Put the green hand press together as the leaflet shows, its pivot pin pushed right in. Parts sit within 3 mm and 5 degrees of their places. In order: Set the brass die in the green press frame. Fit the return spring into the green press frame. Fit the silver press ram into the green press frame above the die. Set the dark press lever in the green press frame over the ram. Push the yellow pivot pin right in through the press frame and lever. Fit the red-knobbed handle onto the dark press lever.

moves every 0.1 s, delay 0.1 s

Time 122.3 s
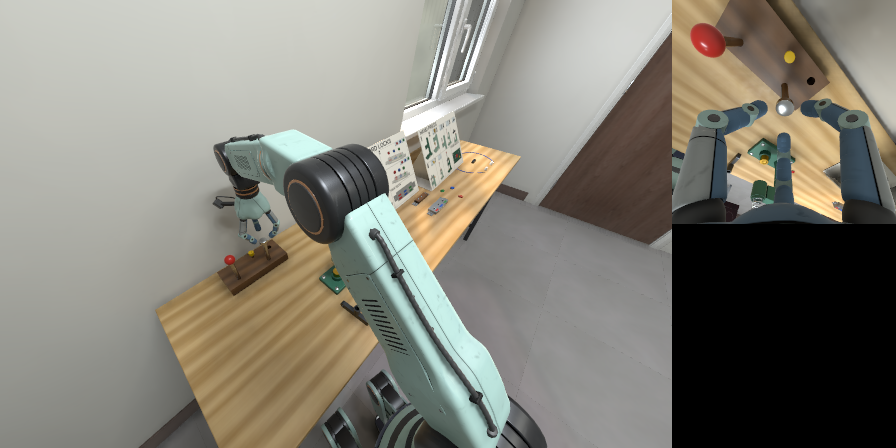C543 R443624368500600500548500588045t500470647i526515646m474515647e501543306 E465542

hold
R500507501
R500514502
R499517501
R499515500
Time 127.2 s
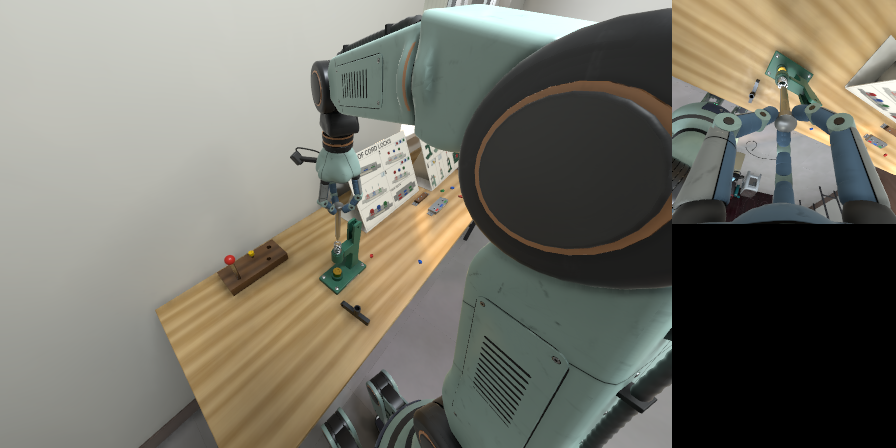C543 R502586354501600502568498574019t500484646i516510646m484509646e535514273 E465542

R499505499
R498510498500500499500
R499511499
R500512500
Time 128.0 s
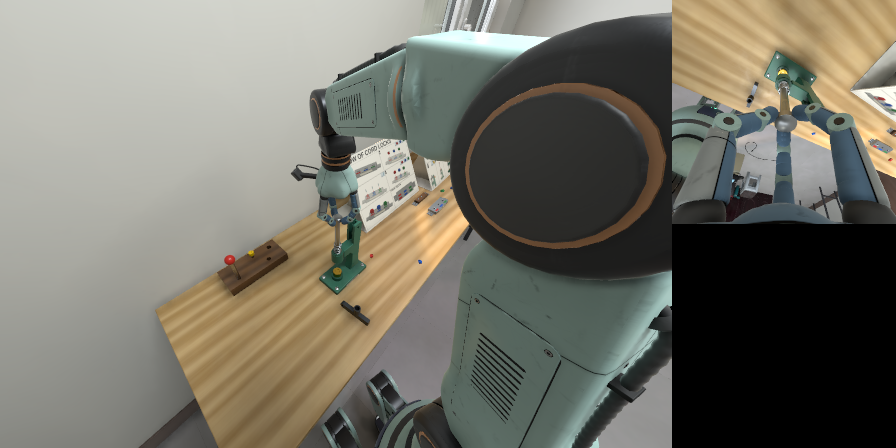C543 R501597353502600502568497574019t500484646i516510646m484509646e534515274 E465542

R501529500
R501533500
R500533500
R500528500
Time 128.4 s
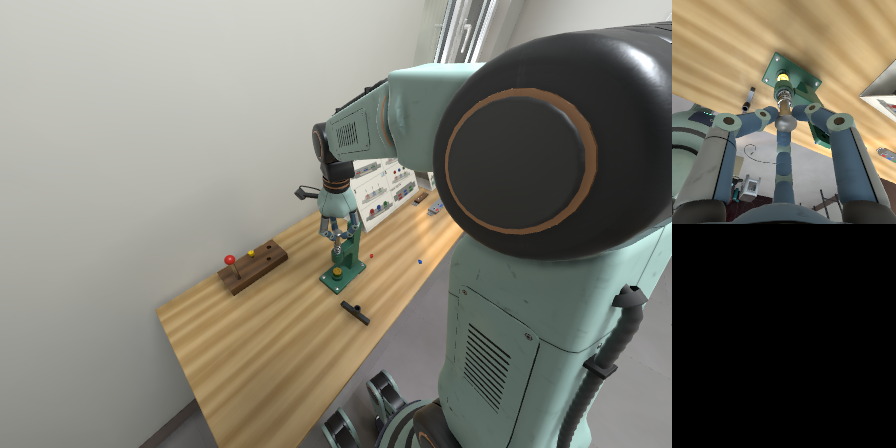C543 R501610353502600502568497574019t500484646i516510646m484509646e532516277 E465542

R500518500
R500507500
hold
hold
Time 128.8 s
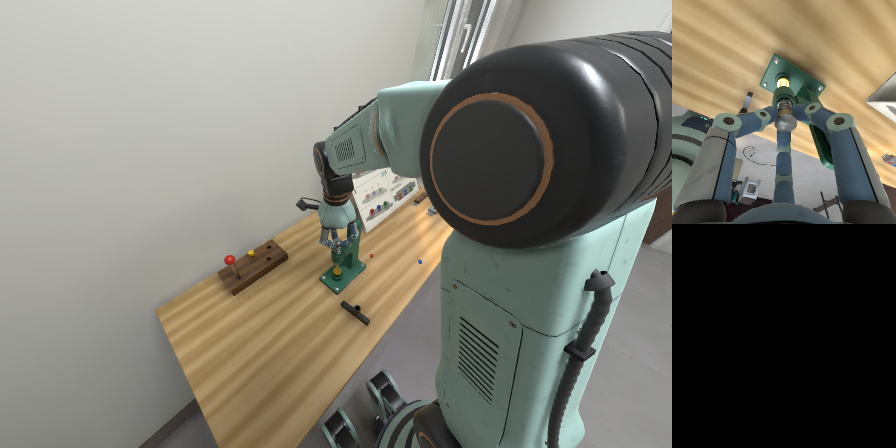C543 R501617353502600502568497574019t500484646i516510646m484509646e531517280 E465542

R500500500
hold
Rt500512494i482491490m517492491
Rt500504498i494497497m506497497
Rt500499500i501500500m499500500
Rt500497500i503501500m497501500
Rt500495500i504502500m496502500
Rt500489500i508505500m492505500
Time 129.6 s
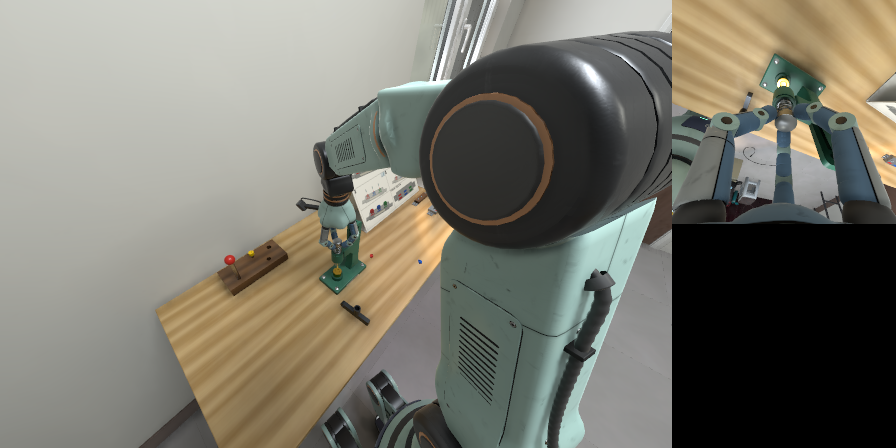C543 R501617353502600502568497574025t500481646i519511647m482510647e531517280 E465542

Ri506504500
Ri503502500m496503500
Rt500498500
hold
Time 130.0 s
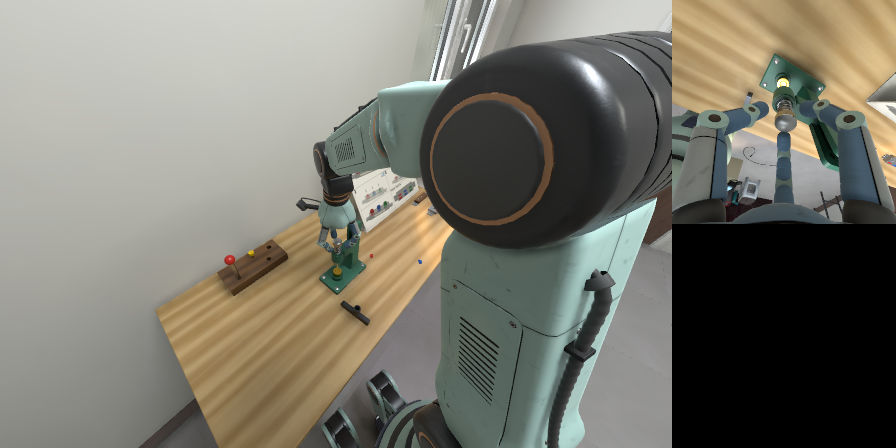C543 R501617353502600502568497574041t500471646i525514647m475514647e531517280 E465542

R501499499
R501489498
R503480494
R512483479500499501500
R520492464499498501500
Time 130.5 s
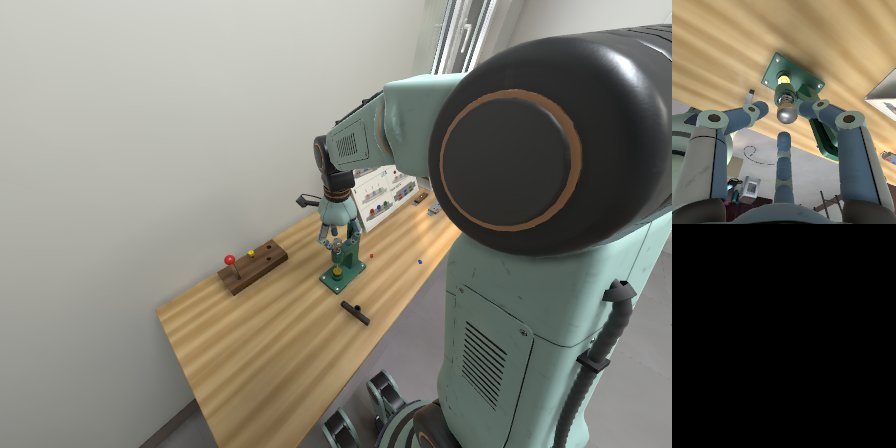C543 R502613352502600502568497574041t500471646i525514647m475514647e532516277 E465542

R522508457499498500500
R519524459499498500500
R513536467499497500500
R510545472499497500500
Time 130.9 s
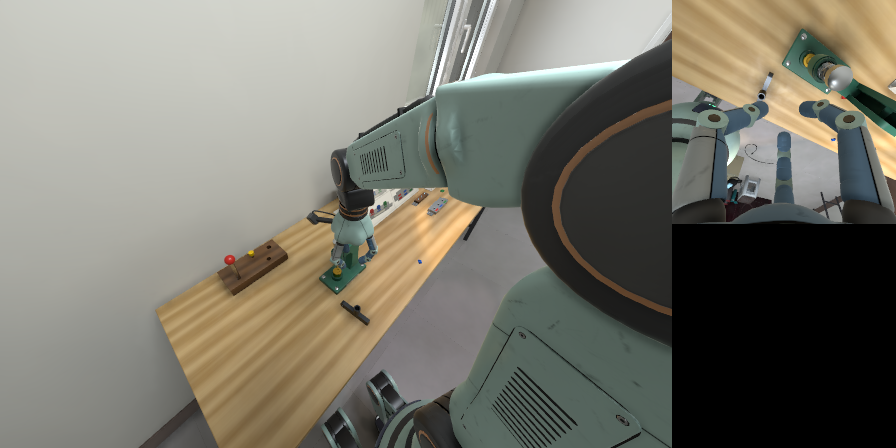C543 R511616336501600501565498576041t500471646i525514647m475514647e538512263 E465542

R509549479499497500500
R508549485
R506541489500499500500
R504528493500499501500
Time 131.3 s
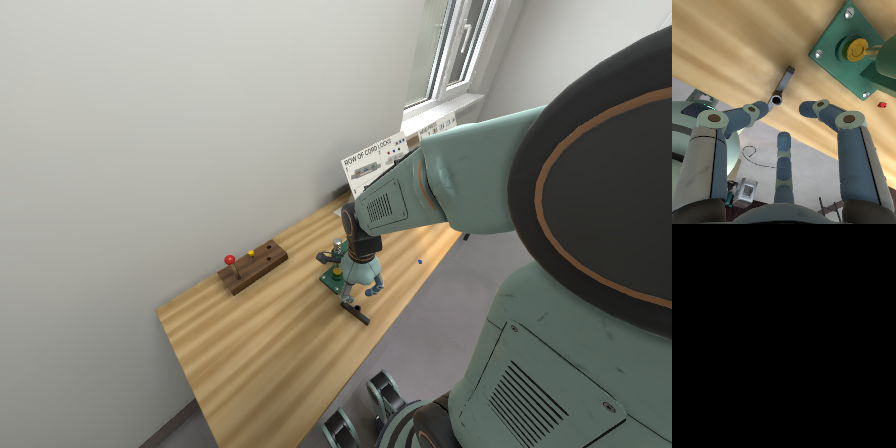C543 R515637326501600500562499578041t500471646i525514647m475514647e537513267 E465542

R503516496500499501500
R501506498
R500501500
R500500500
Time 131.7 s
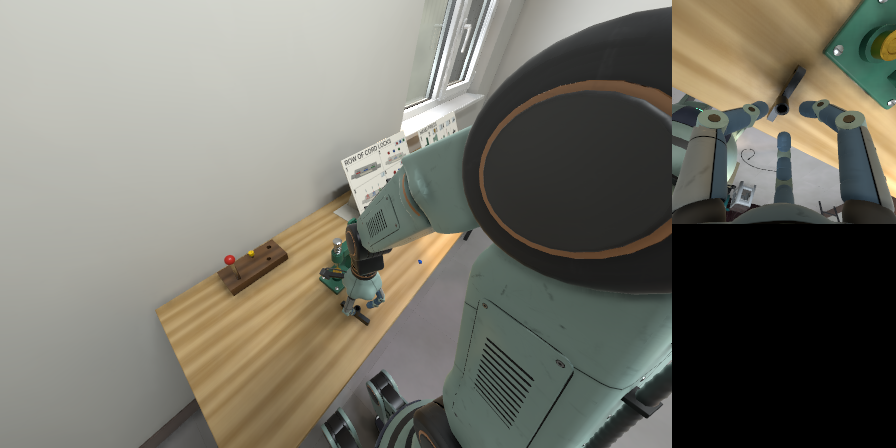C543 R516645323500600500561500579041t500471646i525514647m475514647e535514272 E465542

hold
R500500500
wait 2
R499507499
R498514499499501499500
R499517499
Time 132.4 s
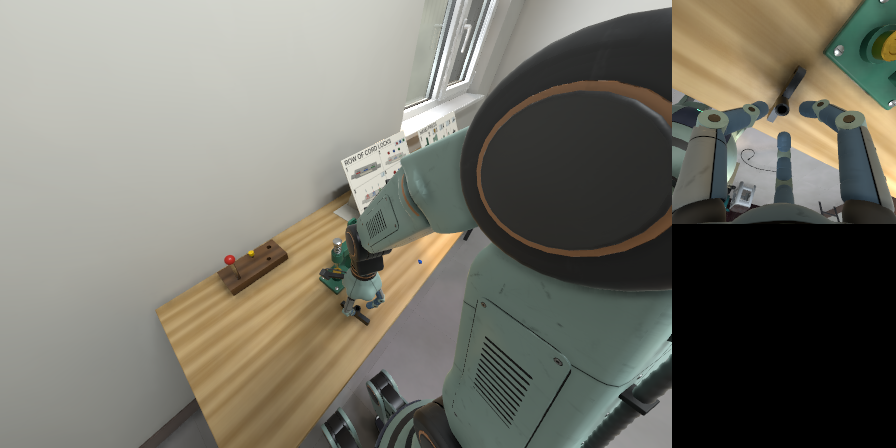C543 R516646323500600500561500579041t500471646i525514647m475514647e534515273 E465542

R499515500500500500500
R500511500
R500506499
hold
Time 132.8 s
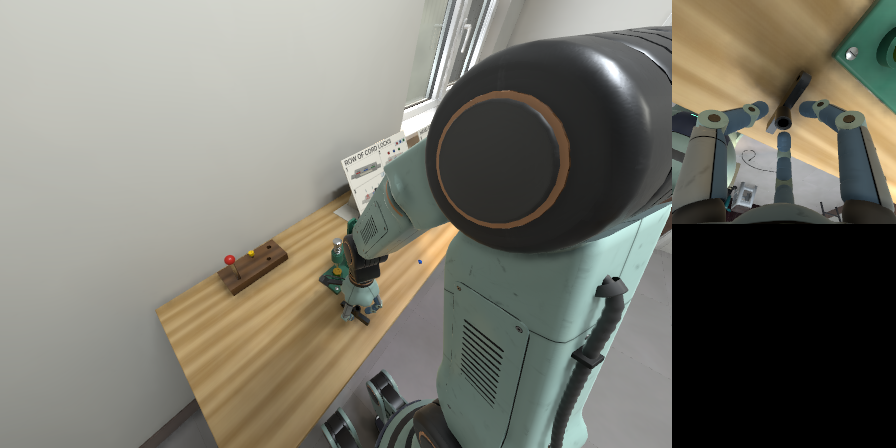C543 R516653323501600499562500579041t500471646i525514647m475514647e531517280 E465542

R500500500
hold
hold
Rt500505500i494497500m505497500
Rt500511500i489494500m511494500
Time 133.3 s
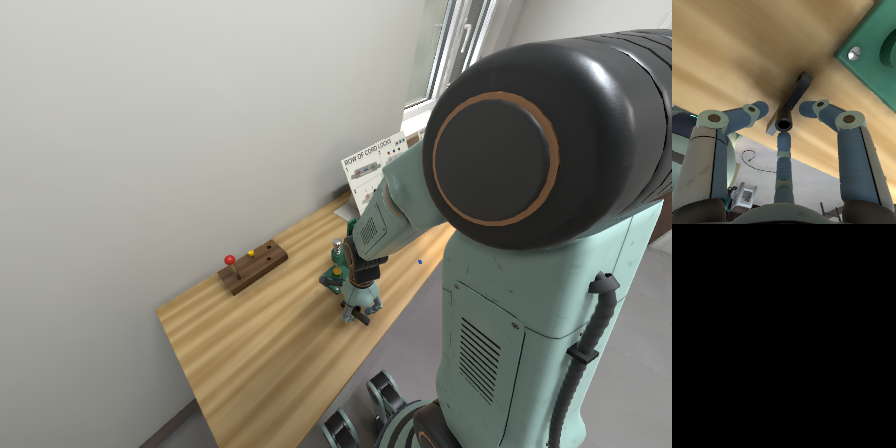C543 R516653323500600500562500579041t500471646i524514647m476514647e531517280 E465542

Rt500511501i489493500m511494500
Rt500511500i489493499m511493499
Rt500505500i495497499m505497499
Rt500501499i498499499m502499499
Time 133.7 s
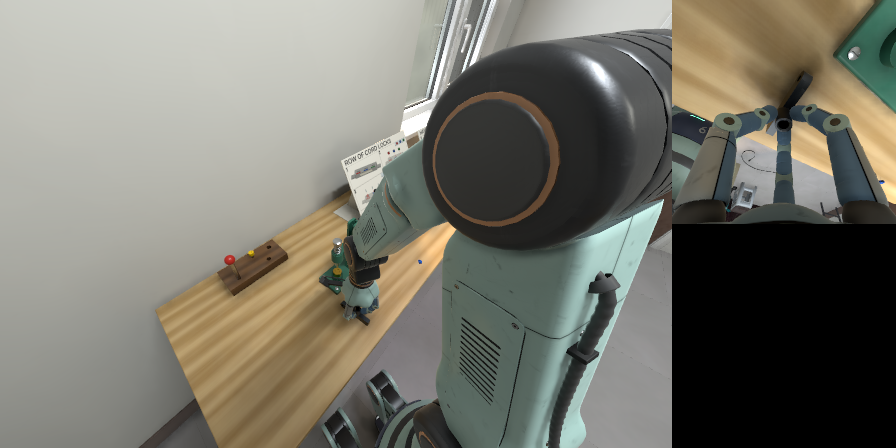C543 R516653323500600500562500579017t500483647i514508648m486508647e531517280 E465542

Rt500508495i488493493m511493493
Rt500516491i479488486m520488486
R500499500t500521488i473485480m526485481
R500495500i475485482
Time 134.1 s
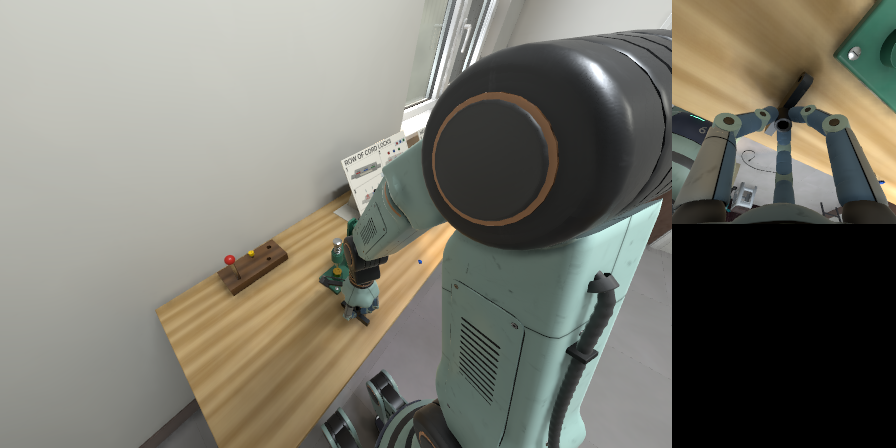C543 R516653323500600500562500579014t500484646i512507646m487508646e531517280 E465542

R500490500m525486483
R500484500
R500481500
R500487500
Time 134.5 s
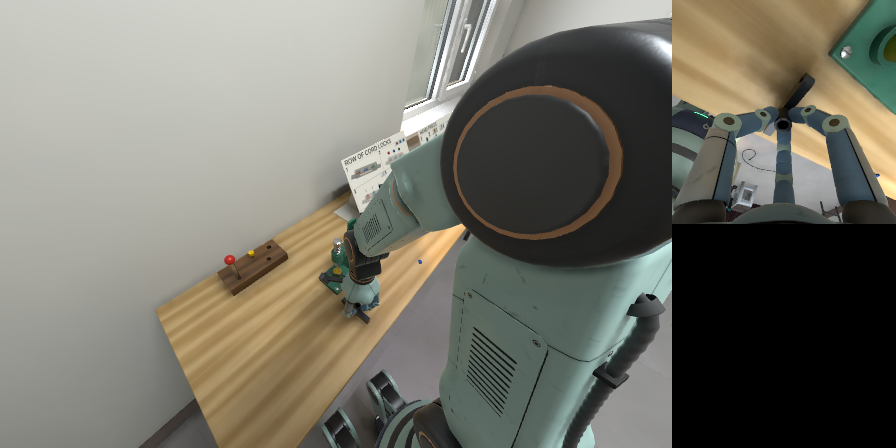C543 R516648323500600500562500579013t500484646i512508646m488507646e533515276 E465542

hold
hold
hold
R500492501500505501500
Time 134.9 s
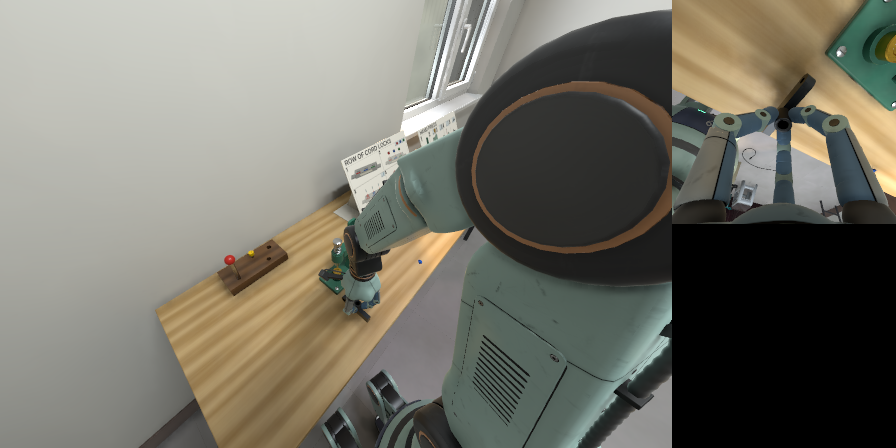C543 R516646323500600500562500579013t500484646i512508646m488507646e534515273 E465542

R500483503501511502500
R500476505501515502500
R500471506501517503500i476484482
R499468507501519503500
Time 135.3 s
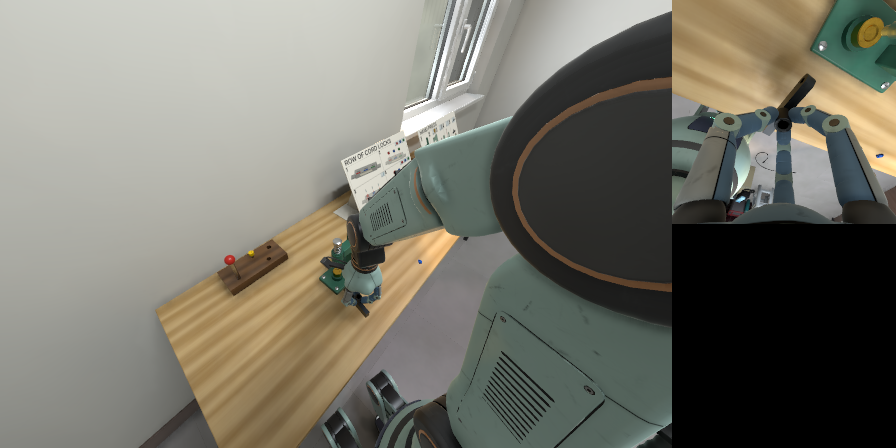C543 R516636325497600501577501564013t500484646i512508646m487507646e538513265 E465542

R499468507501519503500
R500468508501519503500
R500469507500519503500
R500471507500519504500
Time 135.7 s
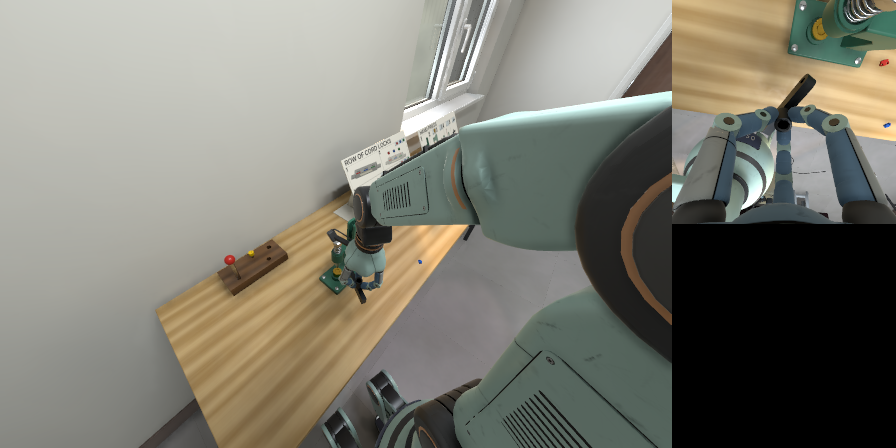C543 R515624328494600504591504542013t500484646i512507646m487507646e540512258 E465542

R500472507500519504500
R498474508500518503500
R496476510500518504500
R495476512500518504500
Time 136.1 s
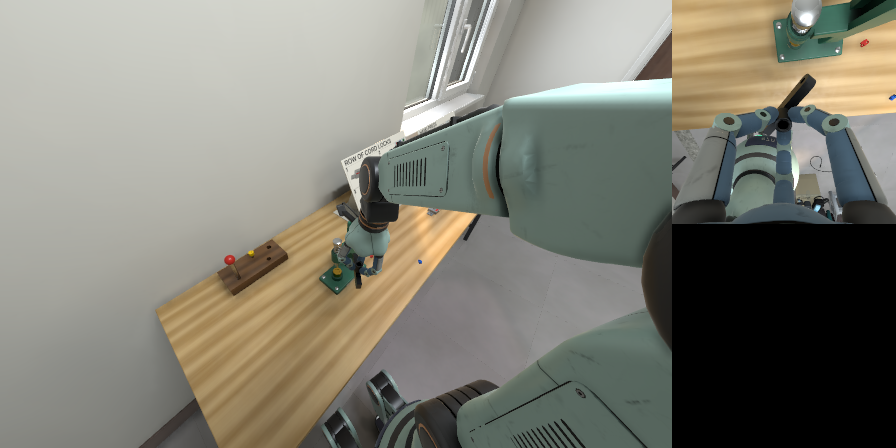C543 R515612331489599506598510515013t500484646i512507646m487507646e541512252 E465542

R495477514499518504500
R494478517499519504500
R494481521499519505500
R494485525499518505500
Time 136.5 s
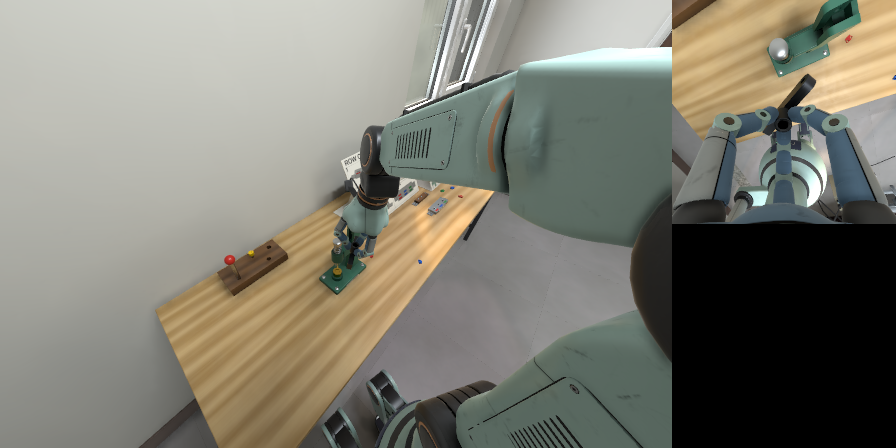C543 R512602338485599509598516486013t500484646i512507646m487507646e541512252 E465542

R494489528499518505500
R495492529499519505500
R496494529498518505500
R496497523499514504500
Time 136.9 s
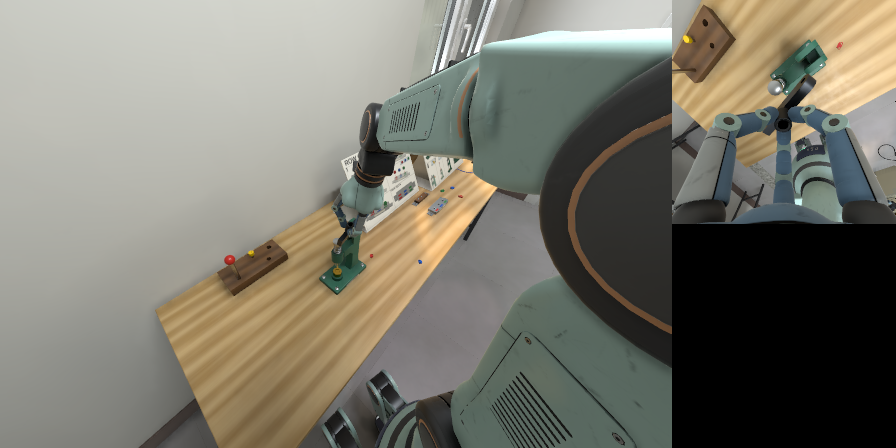C543 R509598352480597511587523456013t500484646i512507646m487507646e537513263 E465542

R497499516500511503500
R499500509500506502500
R500500504500502501500
R500500501500501500500
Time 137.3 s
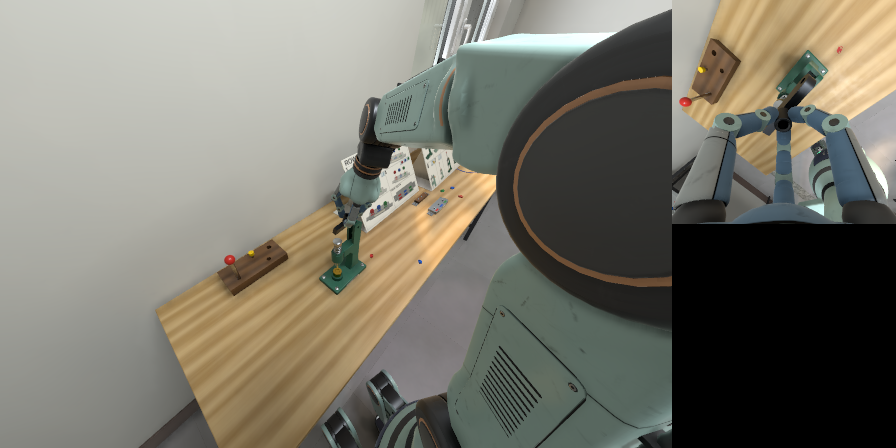C543 R508598357479597512581525447013t500484646i512507646m487507646e537513267 E465542

hold
R500499499
hold
hold
R501502501498498502500
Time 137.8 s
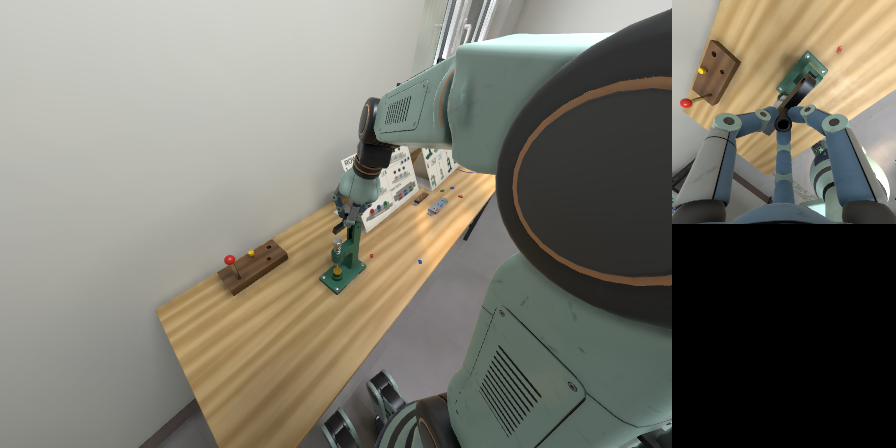C543 R508598357479597513581525446013t500484646i512507646m487507646e537513267 E465542

R501504501495497504500
R502504502495499505500t500521489i476484482m525488484
R502502502496501504500
R501501501496505502500
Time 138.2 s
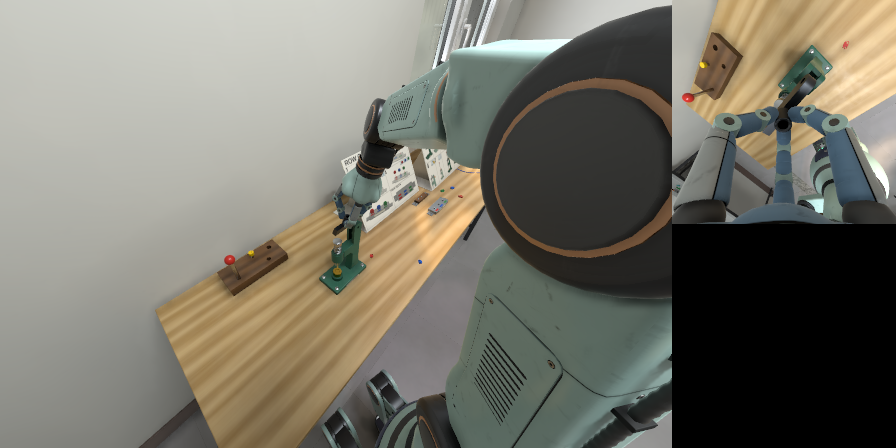C543 R508599357474596507580526446013t500485646i512507646m487507646e536514270 E465542

R500501500496509501500
R500500500497511501500
R500500500497510500500
R498502501495505496500m524485483
